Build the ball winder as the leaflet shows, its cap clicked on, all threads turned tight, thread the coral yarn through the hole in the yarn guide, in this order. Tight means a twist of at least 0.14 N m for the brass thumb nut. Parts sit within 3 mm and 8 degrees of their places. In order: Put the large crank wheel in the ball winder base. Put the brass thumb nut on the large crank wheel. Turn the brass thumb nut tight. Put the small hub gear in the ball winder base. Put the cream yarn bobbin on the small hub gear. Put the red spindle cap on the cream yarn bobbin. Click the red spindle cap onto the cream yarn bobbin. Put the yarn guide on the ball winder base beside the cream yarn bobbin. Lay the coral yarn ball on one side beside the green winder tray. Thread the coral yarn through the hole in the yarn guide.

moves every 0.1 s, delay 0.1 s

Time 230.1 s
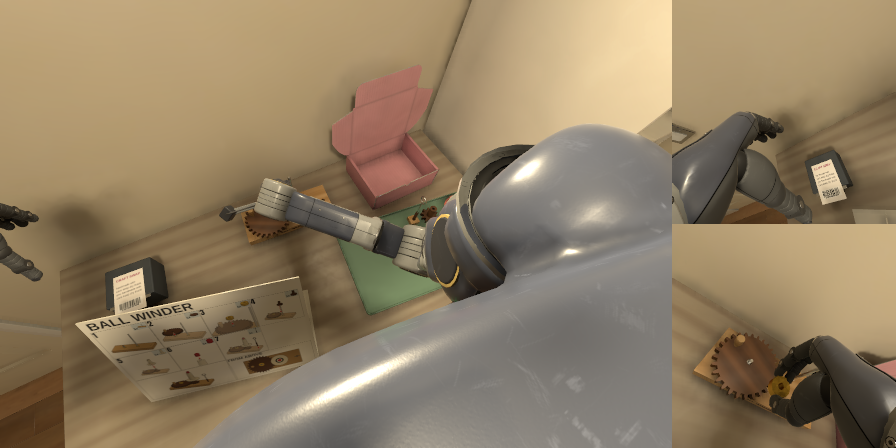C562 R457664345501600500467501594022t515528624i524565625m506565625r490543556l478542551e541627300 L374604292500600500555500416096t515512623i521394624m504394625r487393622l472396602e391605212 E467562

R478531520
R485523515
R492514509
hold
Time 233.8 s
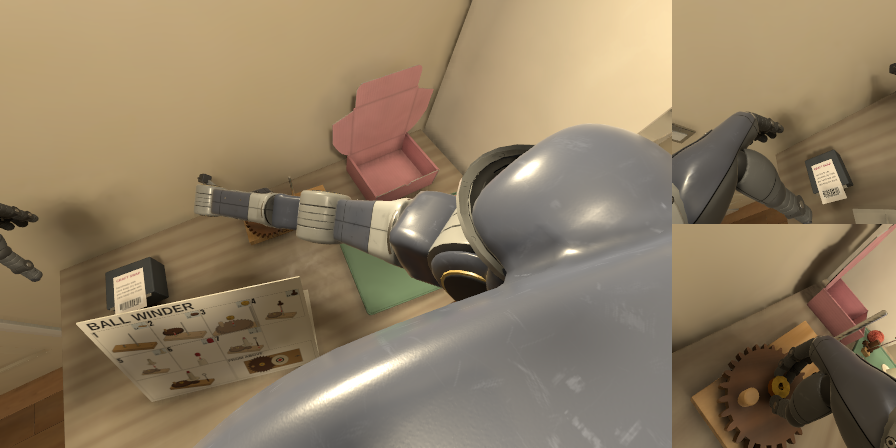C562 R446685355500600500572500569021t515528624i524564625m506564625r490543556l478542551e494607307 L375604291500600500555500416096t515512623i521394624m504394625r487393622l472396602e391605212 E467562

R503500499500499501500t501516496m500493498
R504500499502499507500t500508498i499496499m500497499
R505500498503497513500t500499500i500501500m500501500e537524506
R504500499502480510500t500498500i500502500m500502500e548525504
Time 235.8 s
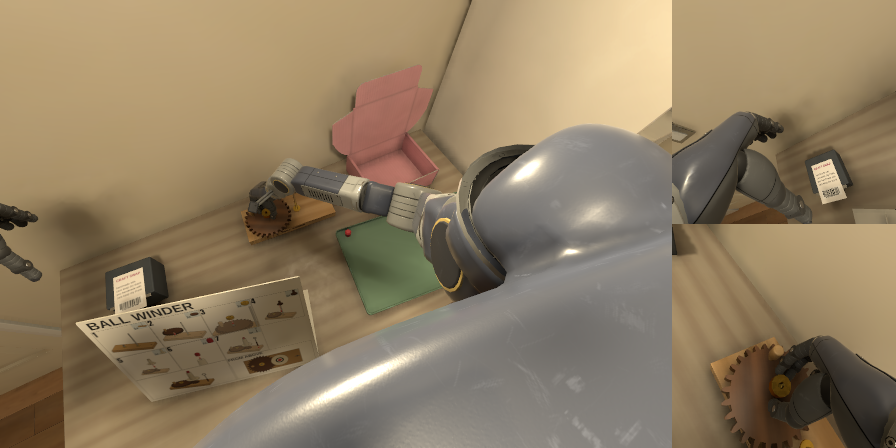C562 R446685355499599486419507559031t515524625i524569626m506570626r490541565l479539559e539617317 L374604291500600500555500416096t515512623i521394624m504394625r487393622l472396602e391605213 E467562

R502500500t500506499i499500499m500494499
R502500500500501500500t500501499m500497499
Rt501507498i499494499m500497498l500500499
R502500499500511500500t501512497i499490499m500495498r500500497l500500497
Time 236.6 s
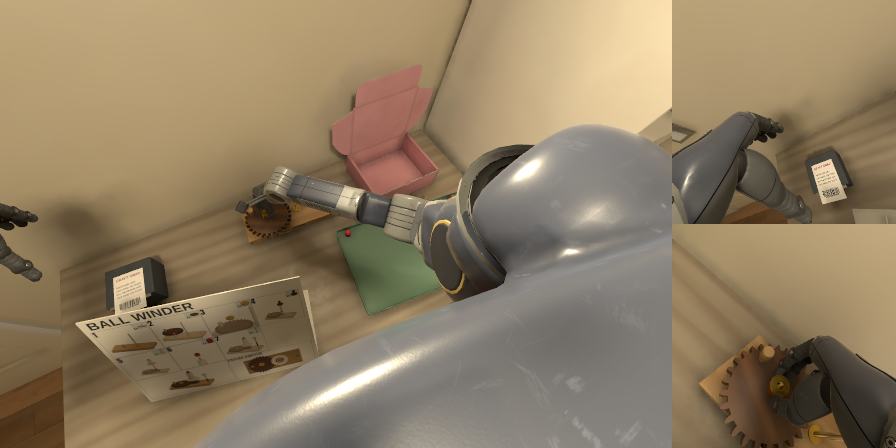C562 R446685355494599487445508583022t514528624i524566626m506565625r491540563l479539557e537621311 L374604291500600500555500416096t515512623i521394624m504394625r487393622l472396602e391605212 E467562

R502500498501550499500m500492497r500500497l501501498
R502500499501551499500r500500497l500500498
R501499499500552500500l500500498e454485507
R501499499500552500500r499501497l500500498
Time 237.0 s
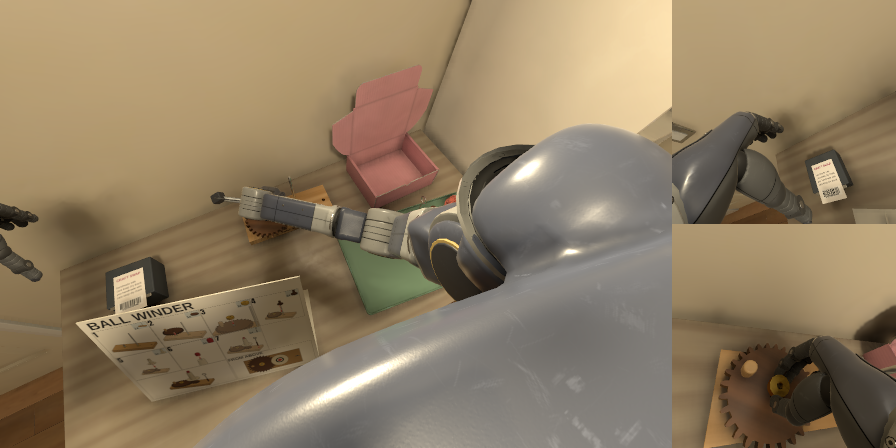C562 R446685355487599495517507598022t514528624i524565626m506564625r491540560l479540554e523622306 L374604292500600500555500416096t515512623i521394624m504394625r487393622l472396602e391605213 E467562

R501499500500547500500
R501499500500542500500
R501499500500534500500t504518495m500494498r500501499l500501499
R501499500500518500500
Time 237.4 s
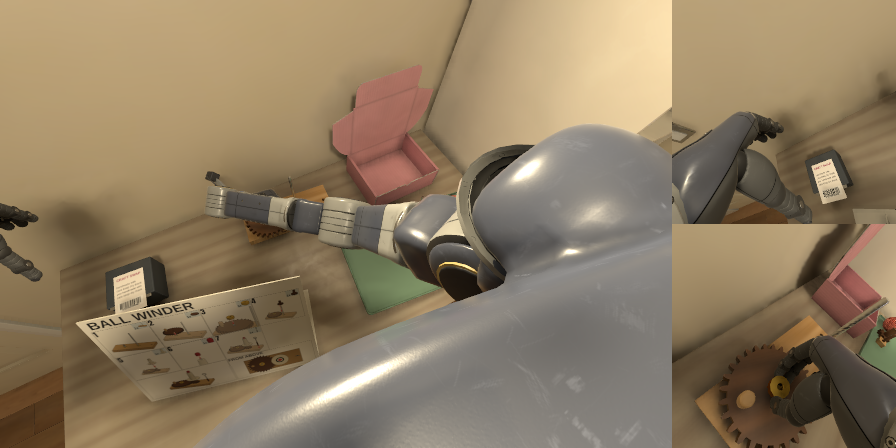C562 R446685355487599505578507563022t513527624i524564625m506564625r490541557l479541552e502613307 L374604292500600500555500416096t515512623i521394624m504394625r487393622l472396602e391605213 E467562

hold
Rt504517496i499493498m499494498r500502499
Rt505519494i499492497m499494497
R501499500t503512497i499495498m500496498r500501500
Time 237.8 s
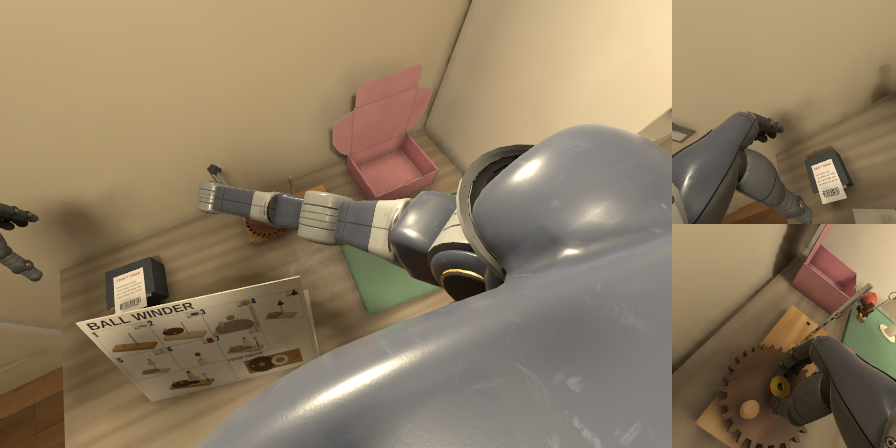C562 R446685355488599507587507549022t513527624i524565626m506564625r490542556l478541551e496609307 L375604292500600500555500416096t515512623i521394624m504394625r487393622l472396602e391605213 E467562

R501499499t500502500i500499500m501499500r500499500
R501499500500493500500t499498500i500501500m501501500
R501499501500478500500t500497500i500502500m500502500r500499500
R502499501500465501500t500496500i500503500m500503500
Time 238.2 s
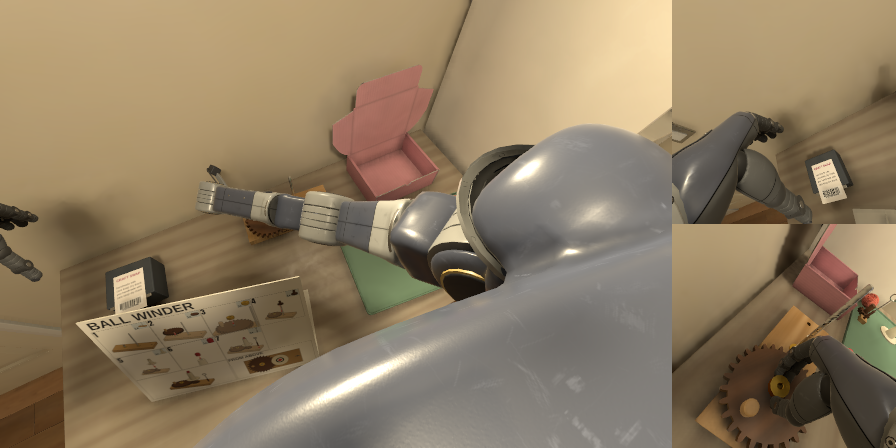C562 R446685355489599507584506553024t513527625i524566626m506565625r490542556l478542551e497610307 L375604291500600500555500416096t515512623i521394624m504394625r487393622l472396602e391605213 E467562

R502500500499457501500t500496500i500504500m500505500r500499502l500499501e548524503
R502500500500452500500t501497500r500499504l500499504
R501500500500449500500t501499500l500499503
R500500500500448501500r500499506l501499506e543511497
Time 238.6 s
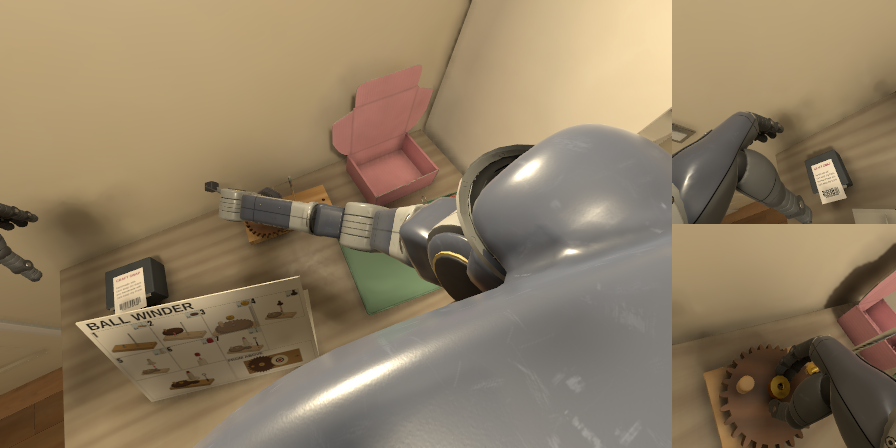C562 R446685355487599498537507593033t513522624i524570626m506570625r490541558l478541553e517620307 L374604291500600500555500416096t515512623i521394624m504394625r487393622l472396602e391605213 E467562

R500499500500449501500t501501500
R501499500500451500500r500500504e529498508
R500499501500454500500r500500502
R500500501499458501500r500500502l500500501e514487522
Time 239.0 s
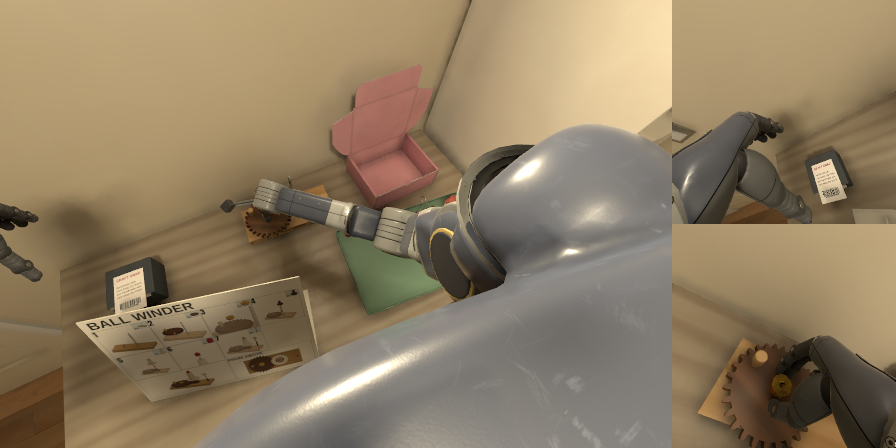C562 R445685354492599489461507592033t515523624i524571626m507571625r491540564l479540558e534623308 L374604292500600500555500416096t515512623i521394624m504394625r487393622l472396602e391605213 E467562

R501500501499462501500
R502499502500476500500
R501499501500491500500
hold
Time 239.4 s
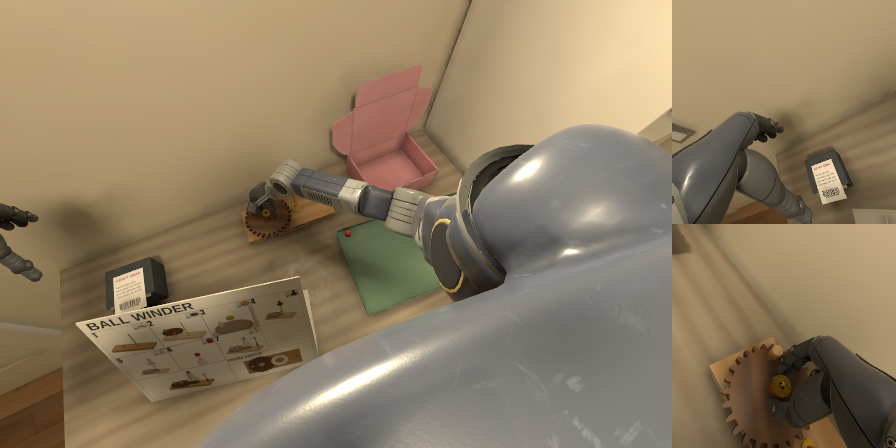C562 R445685355499599486420507559033t515523624i524571626m507571625r491540566l479540559e538618315 L374604291500600500555500416096t515512623i521394624m504394625r487393622l472396602e391605212 E467562

hold
hold
hold
hold
R502499500
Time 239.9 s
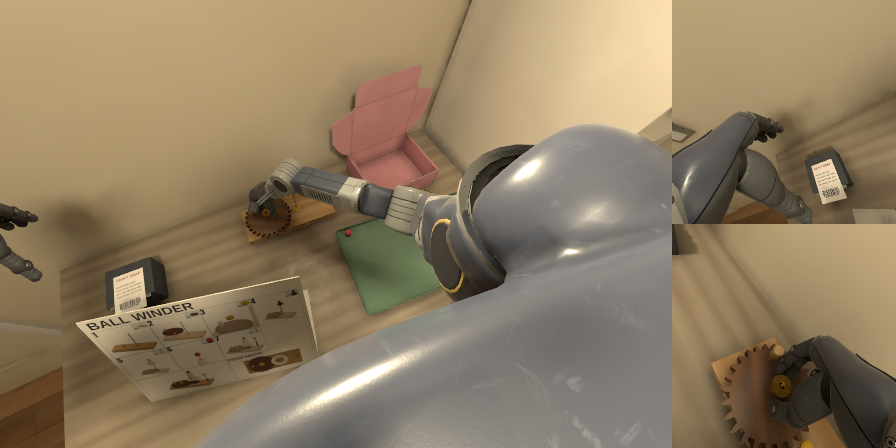C562 R445685355499599486419507558033t515523624i524571626m507571625r491540566l479540559e538618316 L374604291500600500555500416096t515512623i521394624m504394625r487393622l472396602e391605212 E467562

hold
hold
hold
R501499501t500505500i500494500m500495500
R502499501500501500500
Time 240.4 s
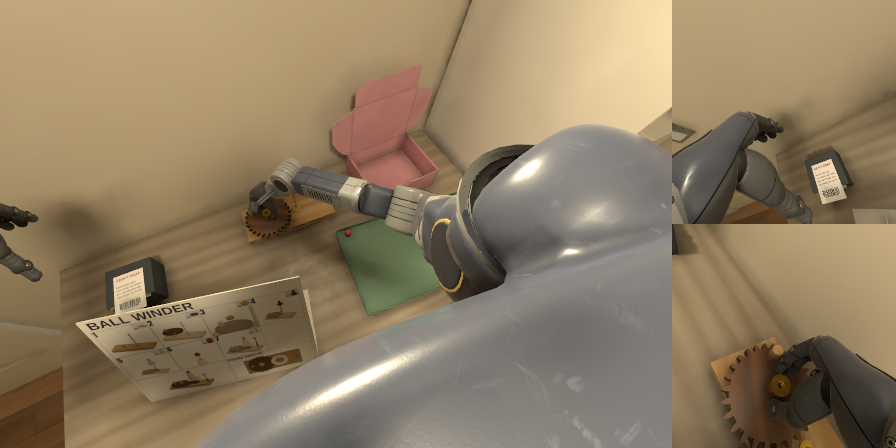C562 R446685355499599486419507558033t515523624i524571626m507571625r491540566l479540559e538618316 L374604291500600500555500416096t515512623i521394624m504394625r487393622l472396602e391605213 E467562

R502499501t500505500i500494500m500495500
R502500500500501500500t500504500i500499500m500495500
Rt500499500m500495500
R501500499500504500500t500501500i499496499m500499500
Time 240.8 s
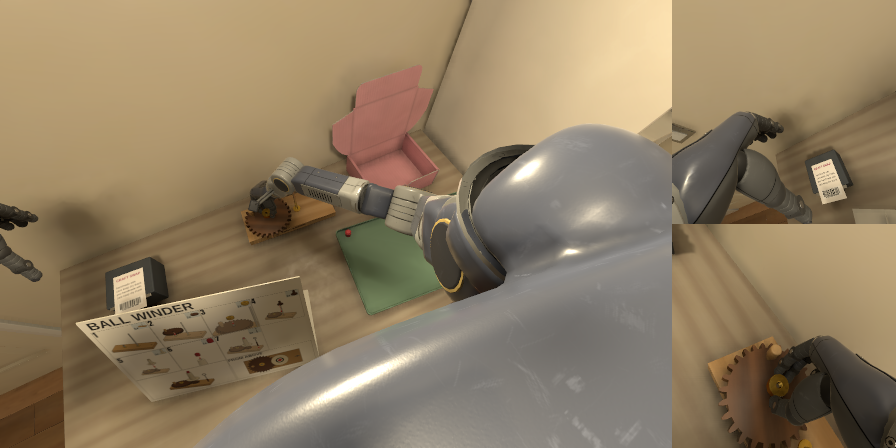C562 R446685356499599486420507559024t515527625i525568626m507565626r491540566l479540559e538618316 L374604291500600500555500416096t515512623i521394624m504394625r487393622l472396602e391605212 E467562

R502500499500517500500t501507498i499492498m500497498r500501499l500500499
R502500498500532500500t501515496i499490498m499495497r500500497l500500497
R501499498501540500500t502518495i498489497m499492496e484516473
R501499498501545500500r500500497e475514473
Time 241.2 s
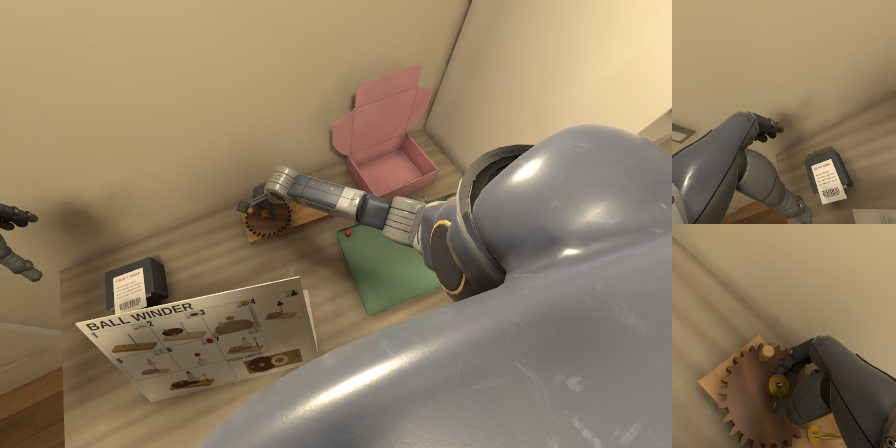C562 R446685355494599487444508582022t514528624i525566626m506564625r491540564l479540558e537621311 L374604291500600500555500416096t515512623i521394624m504394625r487393622l472396602e391605212 E467562

R502499498500549500500t504517495r500500497l501501498
R501499499500551500500m500494498l501501498
R501499499501552499500r499500497l501501498
R501499499501552499500r499500497l500500498
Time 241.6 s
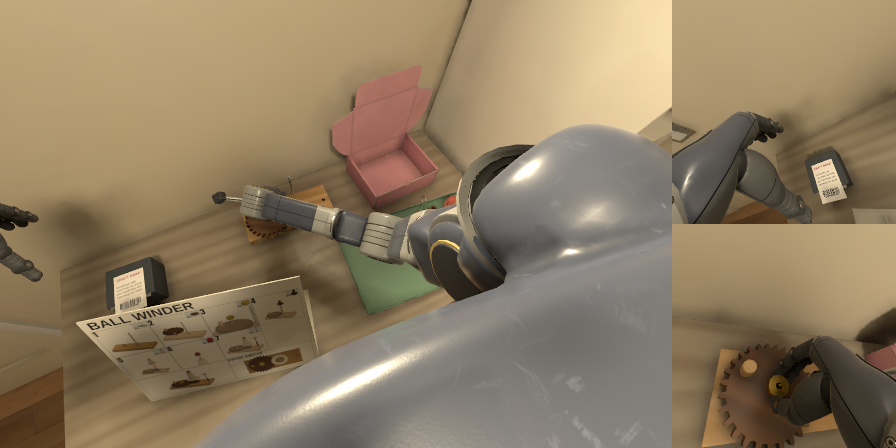C562 R446685355487599494515508599021t513528624i524565626m506563624r491540561l479540555e525624304 L374604292500600500555500416096t515512623i521394624m504394625r487393622l472396602e391605213 E467562

R500499500500550500500
R500499501500545500500r500501498l500500498
R500499501500540500500
R500499500500529500500
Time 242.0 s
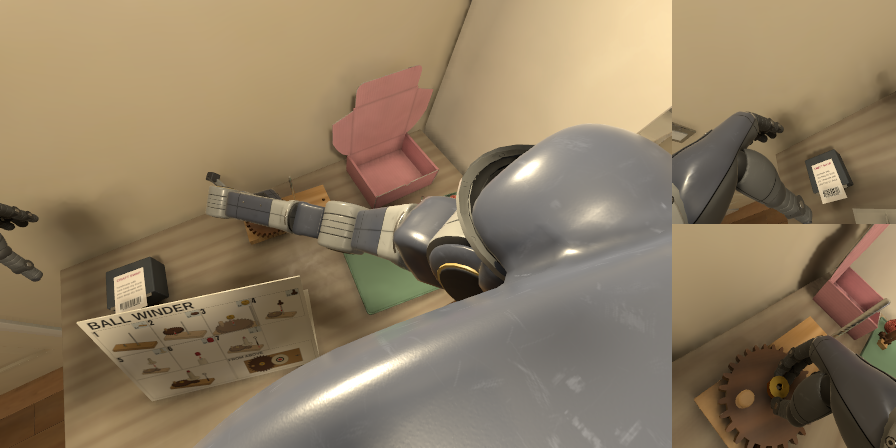C562 R446685355487599505576507564021t512527624i524564625m506563624r490540558l478541553e505616306 L374604292500600500555500416096t515512623i521394624m504394625r487393622l472396602e391605213 E467562

R501499500500513500500t507519495i499493498r500501499l500501499
hold
hold
Rt506517495m500495498r500501499
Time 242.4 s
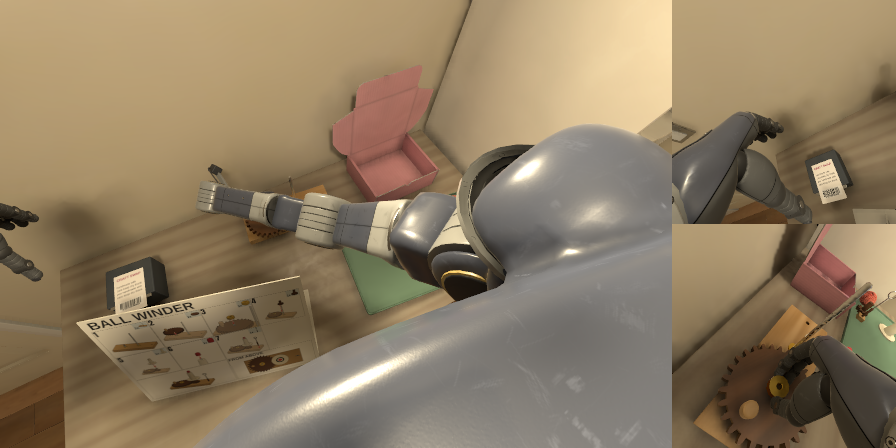C562 R446685355489599507587506549021t513528624i524564625m506563625r490541557l478542552e495609305 L375604292500600500555500416096t515512623i521394624m504394625r487393622l472396602e391605213 E467562

R501499501t503508498i499496499m500498499
R500499501500497500500t499500500i499500500m500501500r500499500
R500499502500483501500t499498500i500501500m500502500r500499501
R501499502499468501500t500497500i500502500m500503500e539524504
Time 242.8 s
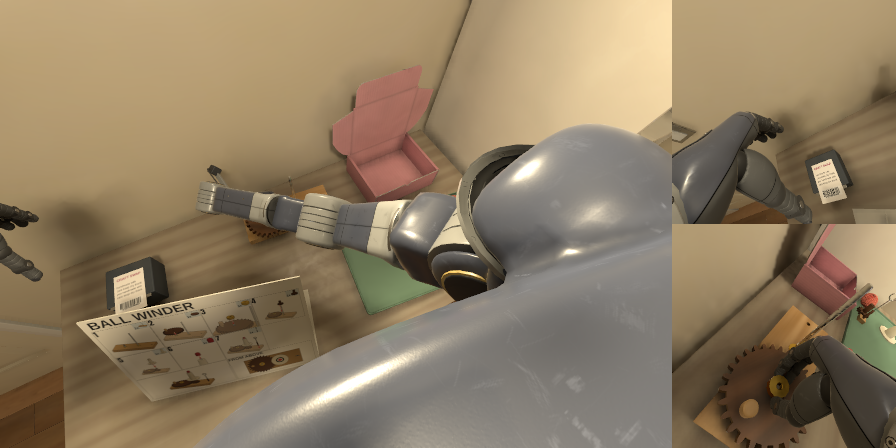C562 R446685355489599507584506553024t512526624i524566626m506564625r490541557l478542551e496609305 L375604292500600500555500416096t515512623i521394624m504394625r487393622l472396602e391605213 E467562

R502499500499460500500t501497500i500504500m500503500
R502500500500454500500t501497500i500505500m500505500r500500502l500499502
R501500500500450501500t501498500r500500504l501498503
R500500499499448501500t502499500r500499503l501497504
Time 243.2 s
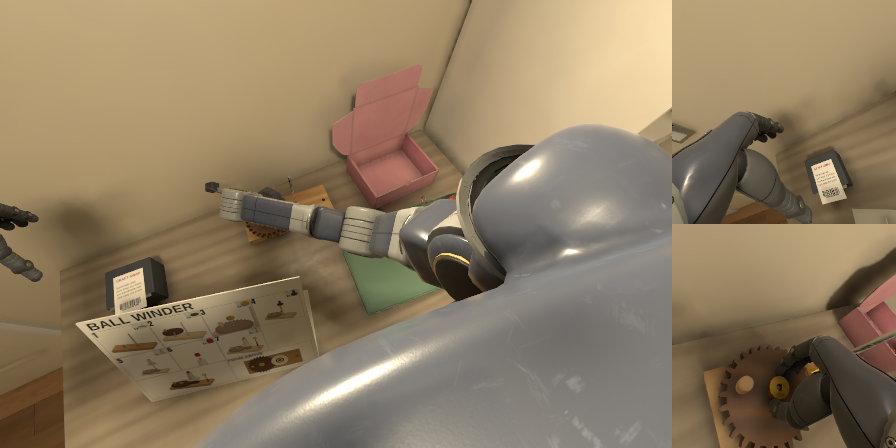C562 R446685355487599498535507593032t513523624i524570626m506569625r490541558l478541553e515620305 L374604291500600500555500416096t515512623i521394624m504394625r487393622l472396602e391605212 E467562

R500499500500448500500r500499506l501499504e537509497
R500499501500451501500l500500504e531502505
R501500501500453501500r500501503
R501500501500455500500t500501500r500500502l500500502e517491518
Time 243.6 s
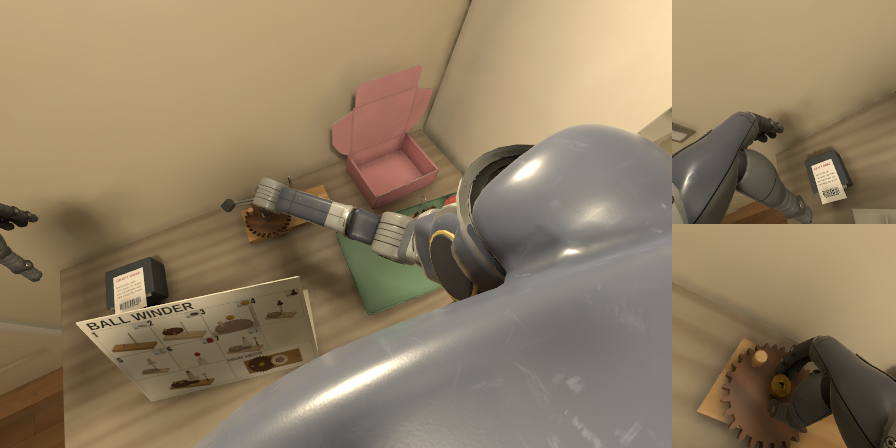C562 R445685355492599488460508591033t515522624i524571626m506570625r490540564l479539558e531625304 L374604292500600500555500416096t515512623i521394624m504394625r487393622l472396602e391605213 E467562

R500499501500458500500m501501501
R501499501499470501500l500500501
R501499501499487501500
hold
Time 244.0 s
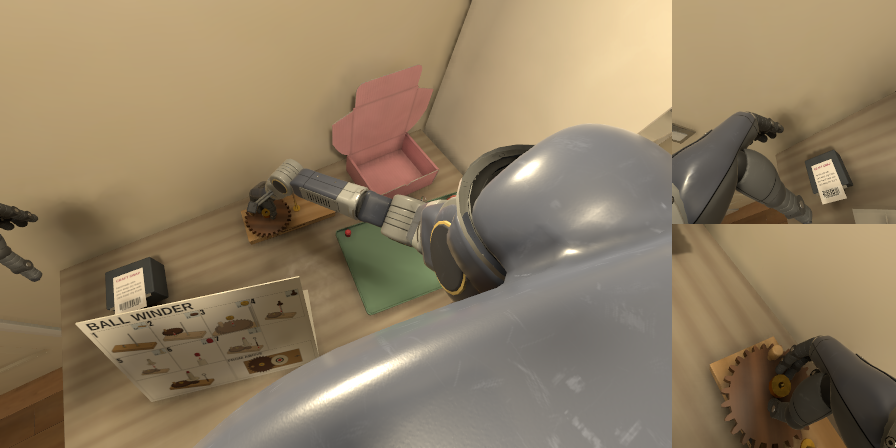C562 R445685355498599486419507559033t515523624i524571626m507571626r491540566l479539559e537621311 L374604291500600500555500416096t515512623i521394624m504394625r487393622l472396602e391605212 E467562

hold
R502499501t500505500i500494500m500494500
R502499502
R501500502i500494499m500494499
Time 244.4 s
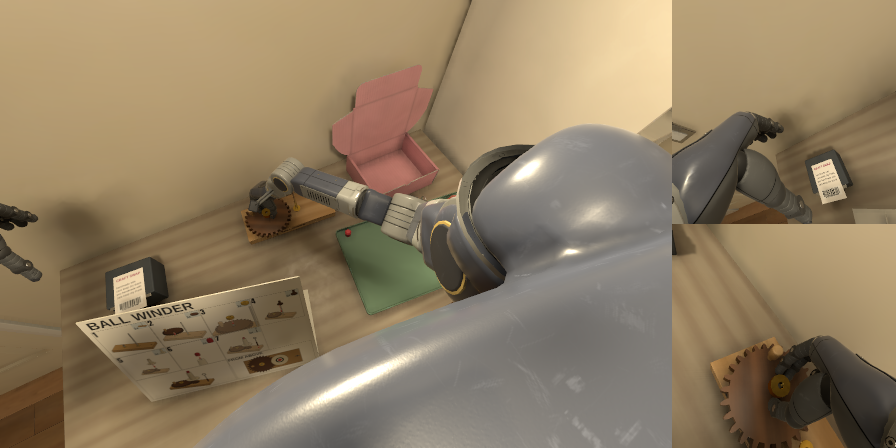C562 R446685356499599486419507558028t515525624i524569626m507568626r491540566l478539559e537620312 L374604291500600500555500416096t515512623i521394624m504394625r487393622l472396602e391605213 E467562

R501500500500501500500t500504500i500499499m500494499
Rt500499500m500494500
R501499499500504500500t500501500i499498500m499500500
R502500499500518500500t501508498i499494499m499497498r500501499l501500499
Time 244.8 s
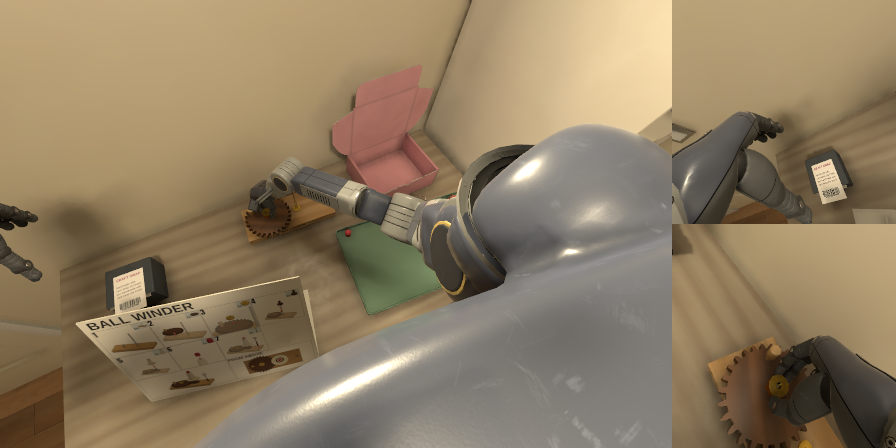C562 R446685356498599486420507560025t515526625i524567625m507564626r491540566l478539559e537620312 L374604291500600500555500416096t515512623i521394624m504394625r487393622l472396602e391605213 E467562

R502500498500532500500t501515496i499492499m499495497r500500497l501500497
R501499498501540500500t502518495i499491498m500492497e483514472
R501499499501545500500r500500497e473513470
R502500499500549500500t504518495i498491497m500492497r499500497l500500498
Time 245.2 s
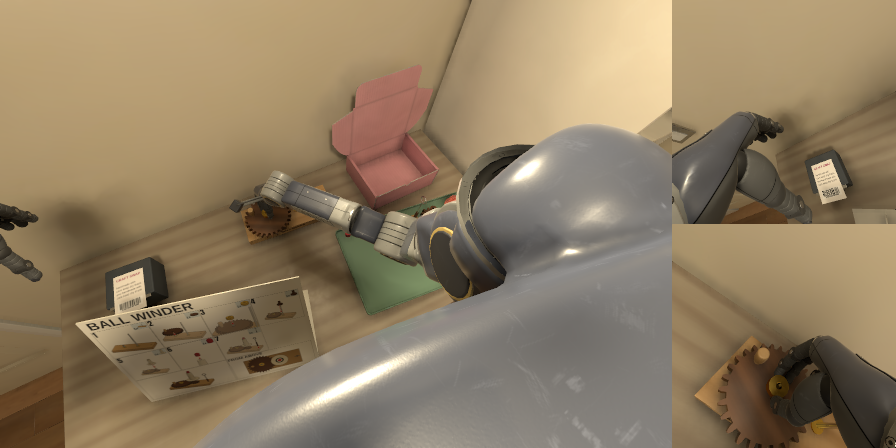C562 R446685356492599488459507591021t513528624i524565626m506563625r491540563l479539557e533625304 L374604291500600500555500416096t515512623i521394624m504394625r487393622l472396602e391605212 E467562

R501500499500551499500l500500498
R500499499501552499500r500500497l500500498
R500499499501552500500i499492498r500501497l500501498
R500499500500550500500
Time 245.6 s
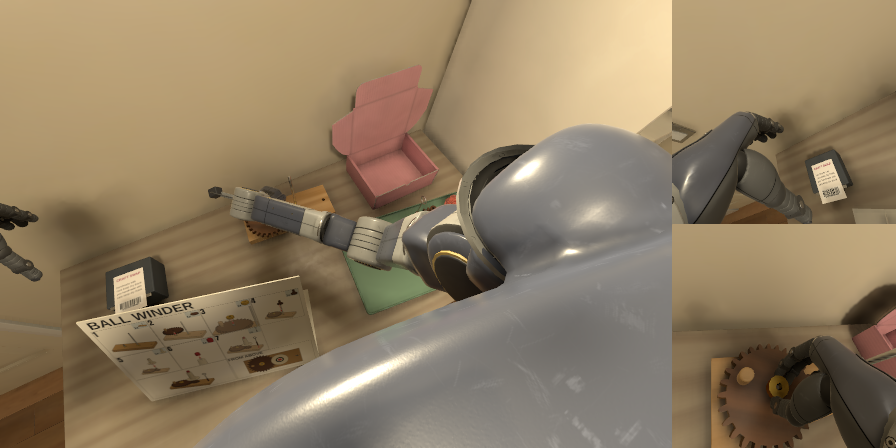C562 R446685356486599497534507594021t513527624i523564625m506562625r490540560l479540554e519624301 L374604292500600500555500416096t515512623i521394624m504394625r487393622l472396602e391605213 E467562

R500499501500544499500t506518495m500494498r500501498l500501498
R499499501500539499500
R500499500500529500500
R501499500500514500500t507519495r500501499l500501499
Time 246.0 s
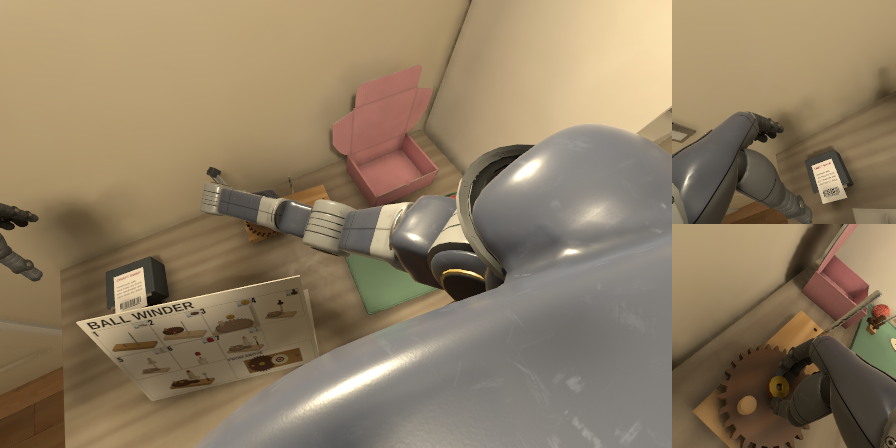C562 R446685356488599506583506555021t512527624i524564625m506563625r490541558l478541552e499613304 L374604292500600500555500416096t515512623i521394624m504394625r487393622l472396602e391605213 E467562

hold
R501499501
Rr499501499l500500499
hold
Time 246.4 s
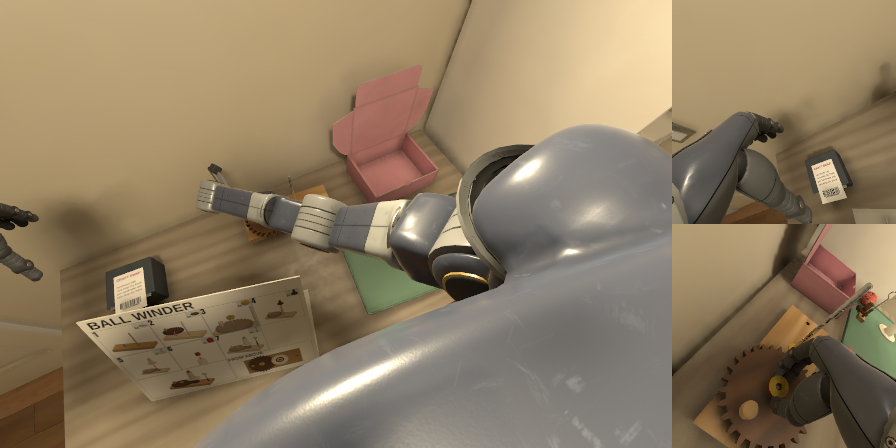C562 R446685356489599507587506549021t513527624i524564625m506563625r490542557l478542552e494609304 L375604292500600500555500416096t515512623i521394624m504394625r487393622l472396602e391605213 E467562

Rt503509498i499496499m500497499
R500499501500499501500t499500500i500499500m500499500r501499501l500500501
R500499501500490501500t500498500i500501500m500501500
R500499501500476500500t500497500i500503500m500503500
R501500501499466500500t501497500i500504500m500504500
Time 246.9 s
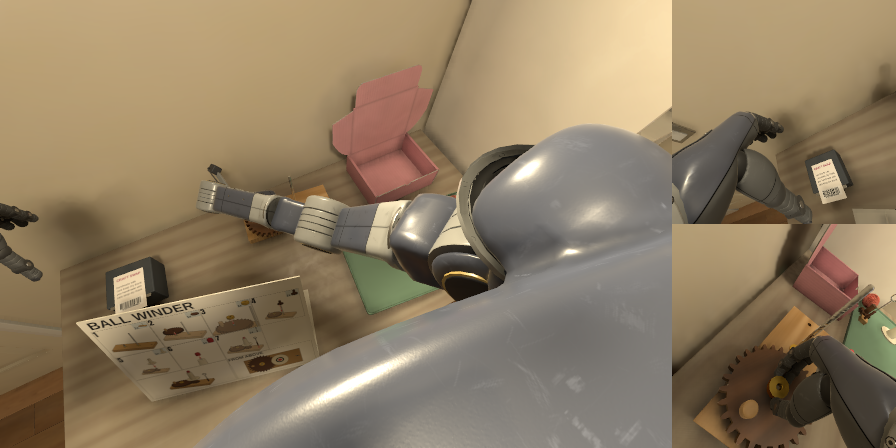C562 R446685356488599507584506554024t512525624i524565626m506564625r491541557l478542552e497611304 L374604292500600500555500416096t515512623i521394624m504394625r487393622l472396602e391605213 E467562

R501500500499458501500t501496500i500505500m500506500r500500502l500500501
R501499500500452501500t501498500m500505500r499499504l501498503
R502499500500449500500t501500500r500498504l501497504e545518494
R501499500500448500500t501501500r500499506l501498505
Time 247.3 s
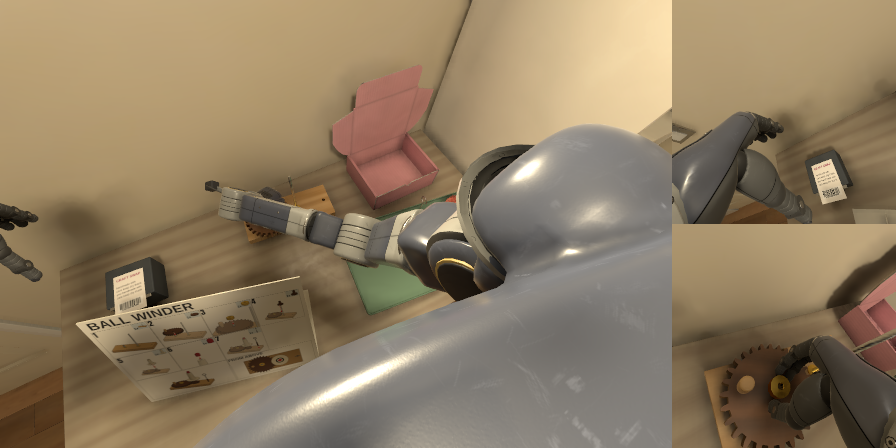C562 R445685356486599498537507593033t514522624i524570626m506570625r491541559l478541553e515623301 L374604291500600500555500416096t515512623i521394624m504394625r487393622l472396602e391605212 E467562

R500500500500450501500t501501500r500500504l500500503
R500500501500453501500r499501503l500501503e525501505
R500499501500455500500l500500502
R501499501500457500500r500500502
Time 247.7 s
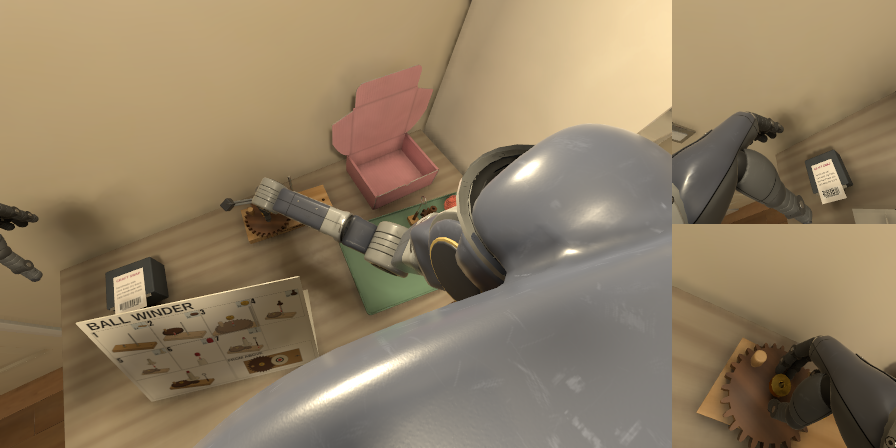C562 R445685355492599489462507592033t514523624i524571626m506571625r490540564l478539558e530627300 L374604292500600500555500416096t515512623i521394624m504394625r487393622l472396602e391605213 E467562

R501500501500460501500r500500501
R501499501500475501500
R501498501500491500500
hold
